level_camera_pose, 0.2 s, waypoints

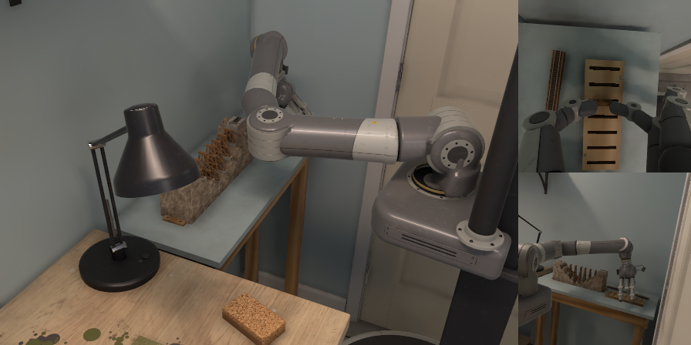R 86 784 1578, 16 95 27, 91 -4 -42, 18, tips 0 -24 158, 30 110 169, 0 18 160, -30 117 163. Base. Camera 1686, 1 52 85, 100 -3 0
R522696645516595527591496458018t500500500i500500500m500500500r500500500 B500500500

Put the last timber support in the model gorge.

R522694645516595527591496458003t500506497i500499500m500491496r500492506
